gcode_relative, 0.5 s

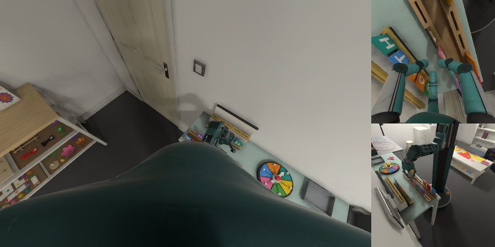R 387 -205 926, 5 -4 -100, 7 100 -4, 23, tips 0 -20 153, 17 10 152, -17 10 152. Base. Camera 93 6 1717, 46 4 -89, 9 -100 0

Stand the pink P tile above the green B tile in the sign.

G91 G1 X-4.5 Y17.8 Z-5.3 A-0.1 B-0.2 C0.0 S22.8
